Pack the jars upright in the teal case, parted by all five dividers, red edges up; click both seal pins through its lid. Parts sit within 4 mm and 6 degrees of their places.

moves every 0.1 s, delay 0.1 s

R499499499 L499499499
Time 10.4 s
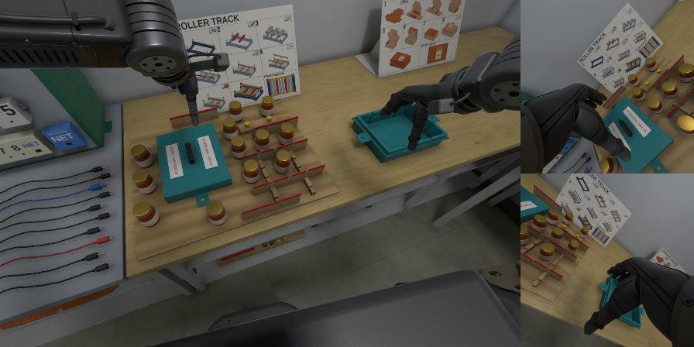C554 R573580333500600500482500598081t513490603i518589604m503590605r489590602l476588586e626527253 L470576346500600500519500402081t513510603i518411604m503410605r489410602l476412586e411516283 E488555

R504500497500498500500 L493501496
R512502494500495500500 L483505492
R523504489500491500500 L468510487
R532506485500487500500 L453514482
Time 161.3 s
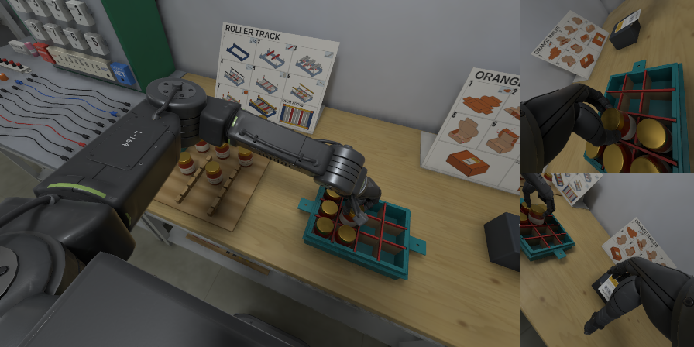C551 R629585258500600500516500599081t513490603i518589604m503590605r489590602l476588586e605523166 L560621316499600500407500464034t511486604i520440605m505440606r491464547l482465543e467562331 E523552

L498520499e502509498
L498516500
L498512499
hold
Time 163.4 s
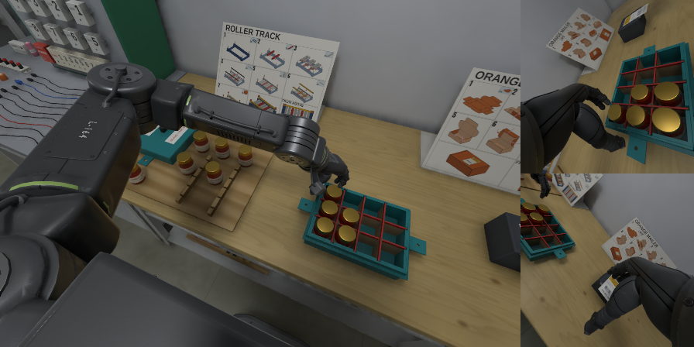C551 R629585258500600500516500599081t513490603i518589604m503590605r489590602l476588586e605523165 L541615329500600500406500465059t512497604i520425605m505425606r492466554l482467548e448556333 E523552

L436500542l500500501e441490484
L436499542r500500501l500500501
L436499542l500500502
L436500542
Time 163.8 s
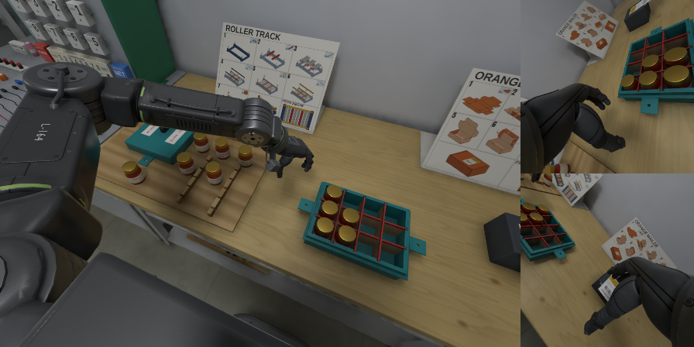C551 R629585258500600500516500599081t513490603i518589604m503590605r489590602l476588586e605523166 L522615343500600500406500465059t512497604i520425605m505425606r492466555l482467549e430554329 E523552

L436500541
L436499542
L436499542
L436499542
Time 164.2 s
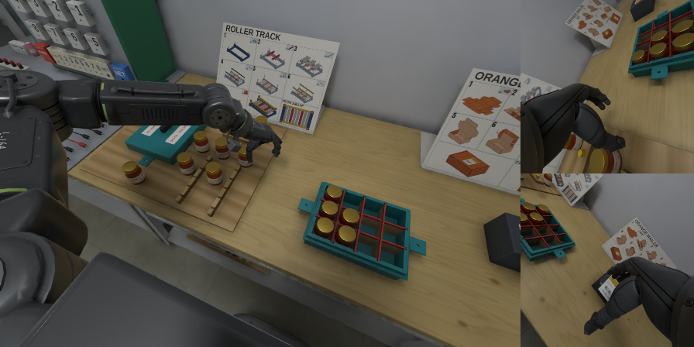C551 R629585258500600500516500599081t513490603i518589604m503590605r489590602l476588586e606523166 L503615356500600500406500465059t512497604i520425605m505425606r492466556l482467550e416553322 E523552

L436499541
L436500541e482500486
L436499541
L437500542
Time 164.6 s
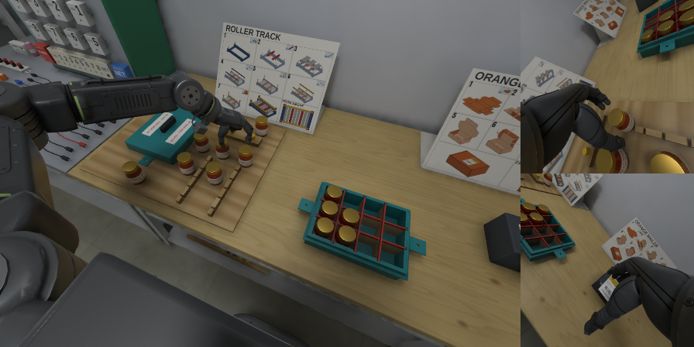C551 R629585258500600500516500599081t513490603i518589604m503590605r489590602l476588586e606523166 L485615369500600500406500465059t512497604i520425605m505425606r492466556l482467550e408554316 E523552

L437499542
L438501540
L444506536
L453513530
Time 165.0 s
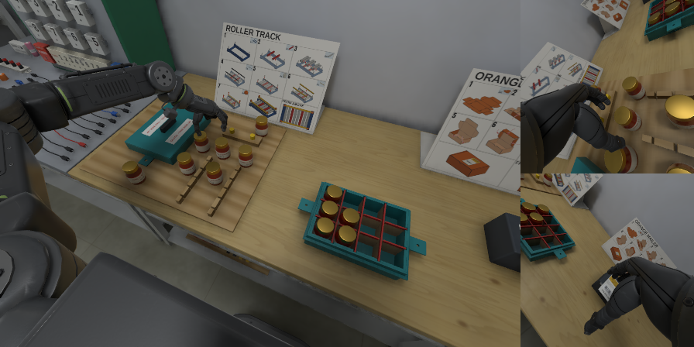C551 R629585258500600500516500599081t513490603i518589604m503590605r489590602l476588586e606523166 L466615382500600500406500465059t512497604i520425605m505425606r492466556l482467550e406555315 E523552

L468518520
L482519511
L492514504
L497508501
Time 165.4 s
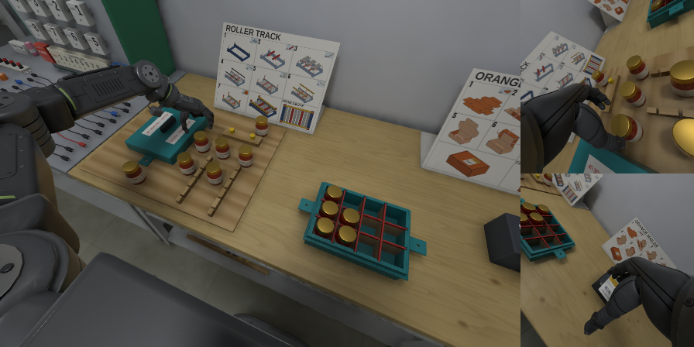C551 R629585258500600500516500599081t513490603i518589604m503590605r489590602l476588586e606523165 L456620389500600500406500465059t512497604i520425605m505425606r492466556l482467550e408558316 E523552

L499503500
hold
hold
hold
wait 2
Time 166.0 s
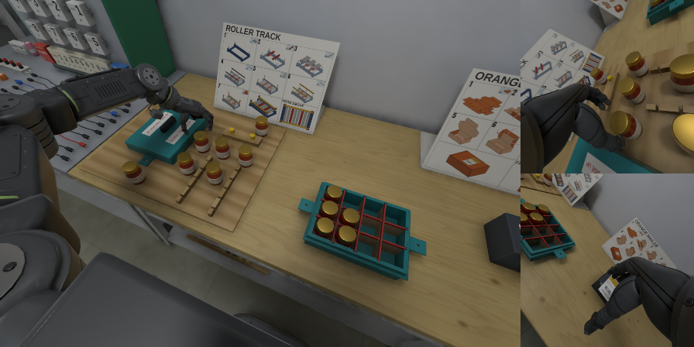C551 R629585258500600500516500599081t513490603i518589604m503590605r489590602l476588586e606523166 L456622389500600500406500465059t512497604i520425605m505425606r492466556l482467550e409559316 E523552

L501499498
hold
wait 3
L500504499t500494500i500505500m500505500
L500508498
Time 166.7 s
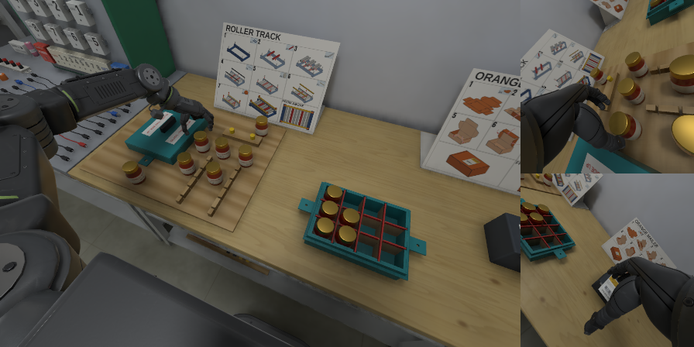C551 R629585258500600500516500599081t513490603i518589604m503590605r489590602l476588586e606523166 L456622389500600500406500465059t512497604i520425605m505425606r492466556l482467550e409559316 E523552

L500513498i500505500m500505500e503502502
L500514498t500495500i500505500m500505500
L500513499t500495500i500505500m500505500
L500510499i500505500m500506500
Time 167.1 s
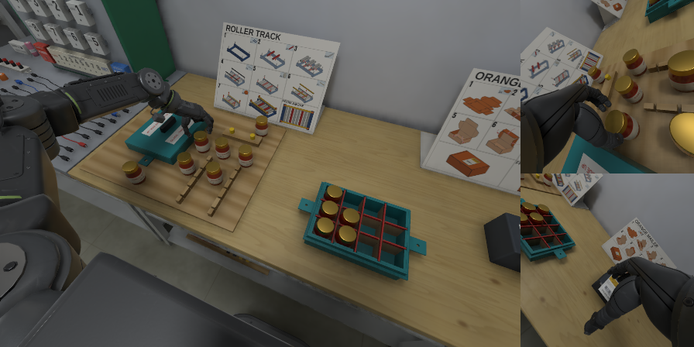C551 R629585258500600500516500599081t513490603i518589604m503590605r489590602l476588586e606523166 L456625389500600500406500465048t512491604i520431605m505431606r492466556l482467550e409559317 E523552

L500507499t500496500i500505500m500506499
Lt500496500i500505500m500506499
Lt500496500i500505500m500506500
Lt500501500i500505500m501500500
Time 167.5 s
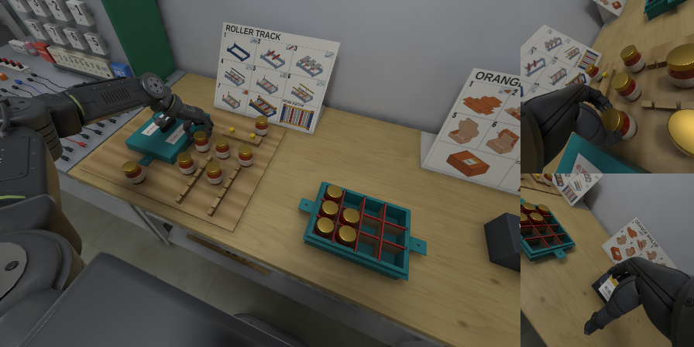C551 R629585258500600500516500599081t513490603i518589604m503590605r489590602l476588586e606523165 L456628389500600500406500465037t512487604i520437605m505437605r492466556l482467550e410560317 E523552

Lt501493499i499503499m500503499r500500499l500500499
Lt501484497i499506499m500506498r500500497l500500498
Lt502477495i499508498m500510497l501500498
L499497499t501482497i499507499m500508498l501500498
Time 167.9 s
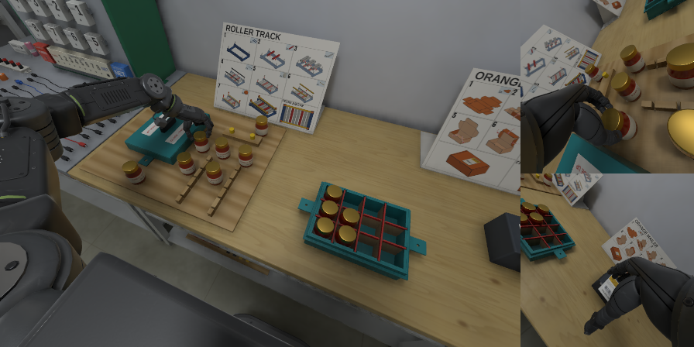C551 R629585258500600500516500599081t513490603i518589604m503590605r489590602l476588586e606523166 L456628389500600500406500465035t513486604i520439605m505438605r492466555l482467549e410560317 E523552

L499487499t501481496i499509498m500509497r500500498l501499498
L500474499r500500498
L500456499m500510497r500500498l500500498
L503444497
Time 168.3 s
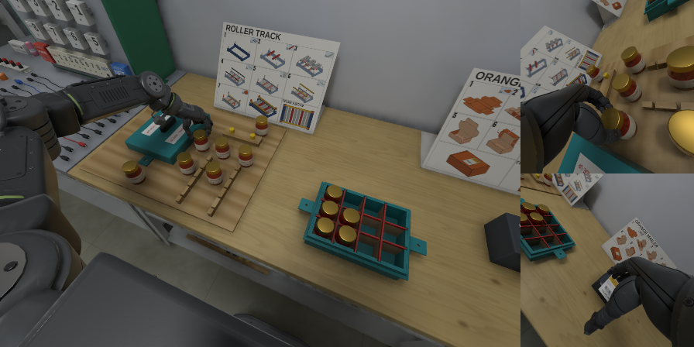C551 R629585258500600500516500599081t513490603i518589604m503590605r489590602l476588586e606523165 L456625389500600500406500465034t512485604i520439605m505438605r492466552l482466547e409559316 E523552

L516442490t502481496i499510498r500500498l500500498
L532450482t502479495i499511498m499511497r500500498e493481496
L549466473r500500498l500499498e497485498
L560481467r500499498e501489502
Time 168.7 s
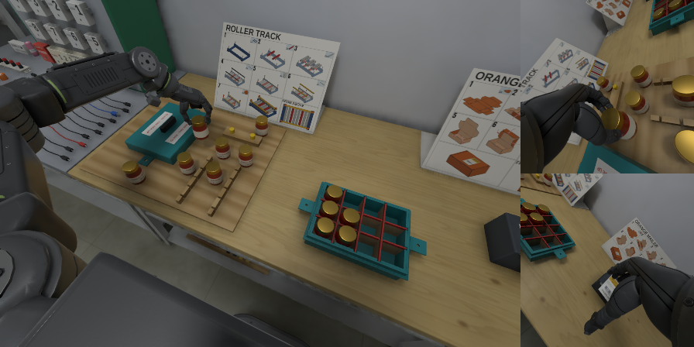C551 R629585258500600500516500599081t513490603i518589604m503590605r489590602l476588586e606523165 L460609387500600500406500465034t512485604i521439605m505438605r492466550l482466545e406554315 E523552

L566491463t503478495e506493505
L568496462e511495509
L569498461e516495513
L569499461e521494516
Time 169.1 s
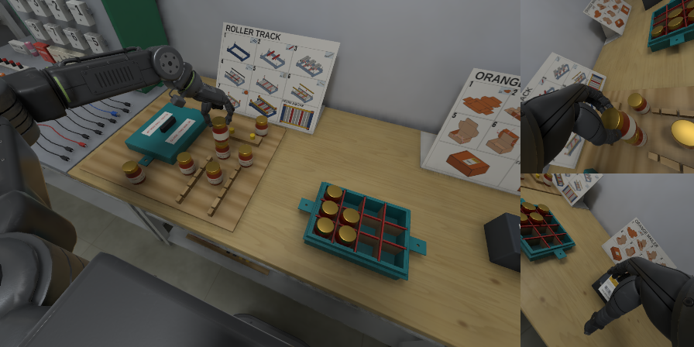C551 R629585258500600500516500599081t513490603i518589604m503590605r489590602l476588586e606523166 L478605377499600500407499464034t513485605i521439605m505439605r492465548l482466544e407551316 E523552

L569499461r500499499l500499499e526494519
L569499461e529495520
L569498461e536493522
L569499461
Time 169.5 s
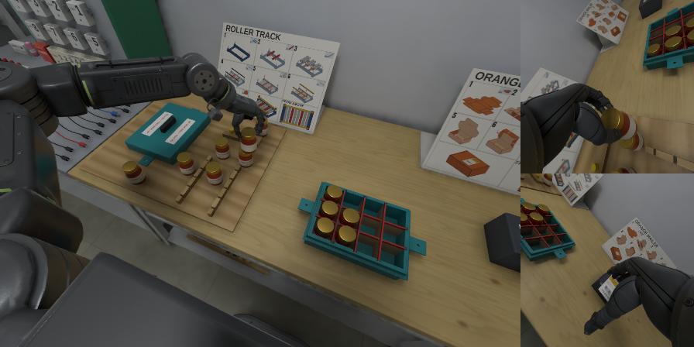C551 R629585258500600500516500599081t513490603i518589604m503590605r489590602l476588586e606523166 L499605365499600500406499465034t513485605i521439605m505439605r492465547l482465543e414549321 E523552

L569499461
L569498461
L568499461
L568499462e559498518
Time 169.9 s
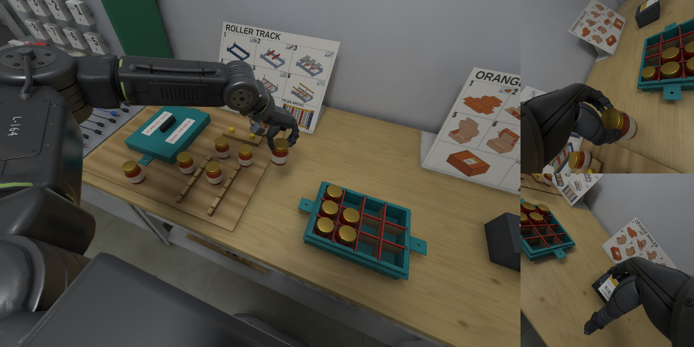C551 R629585258500600500516500599081t513490603i518589604m503590605r489590602l476588586e605523165 L520604353499600500406499465034t513485605i521439605m505439605r492464547l482465543e427547327 E523552

L568499462e563498515
L569498462t501478495r499499500e565497511
Re501501501 L568498461e567500507
L567499462e566503503
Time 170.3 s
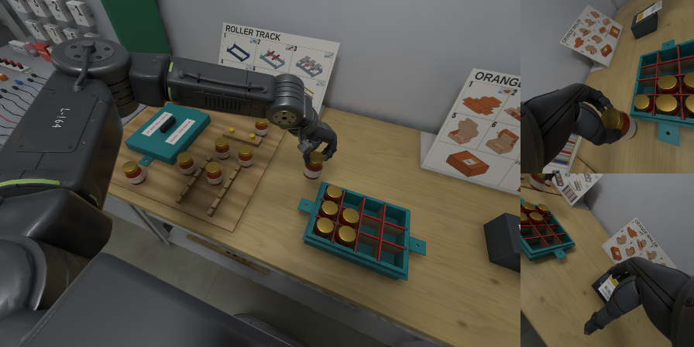C551 R629585258500600500516500599081t513490603i518589604m503590605r489590602l476588586e605523165 L541605342499600500406499465034t513485605i521439605m505439605r492464547l482465543e445547332 E523552

L560505466e563505499
L550513471
L534519480
L519520488
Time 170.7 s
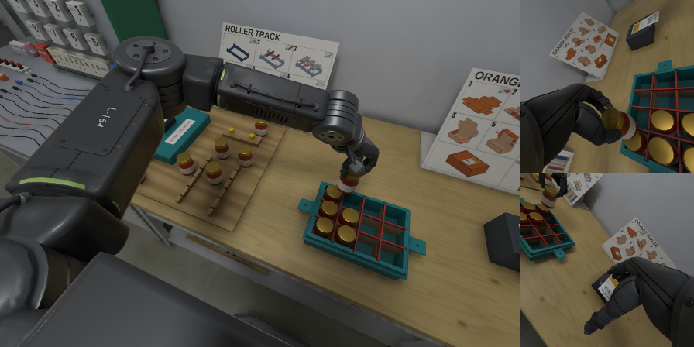C551 R629585258500600500516500599081t513490603i518589604m503590605r489590602l476588586e605523166 L560606331499600500406499465034t513485605i521439605m505438605r491464547l482465543e465547333 E523552

L508515494
hold
hold
hold
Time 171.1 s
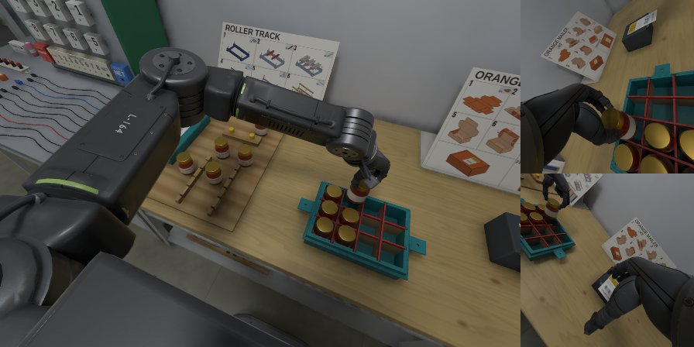C551 R629585258500600500516500599081t513490603i518589604m503590605r489590602l476588586e605523165 L565611328499600500407499465034t513485605i521439605m505438605r491464547l482465543e470551332 E523552

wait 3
L498499500
L497499500
hold
hold
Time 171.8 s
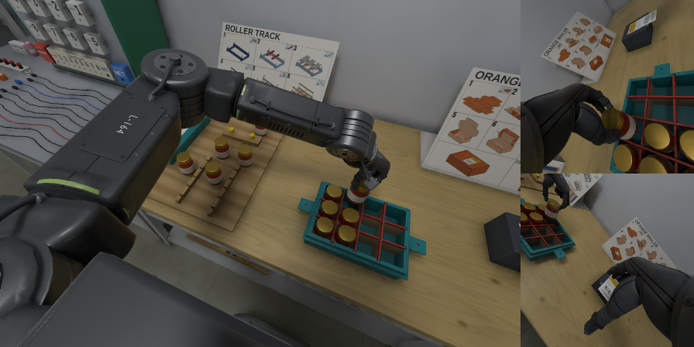C551 R629585258500600500516500599081t513490603i518589604m503590605r489590602l476588586e605523165 L565612328500600500406500465034t513485605i521439605m505438605r491464547l482465543e470551332 E523552

hold
hold
L499504499
L500510499
L500514499499500500500
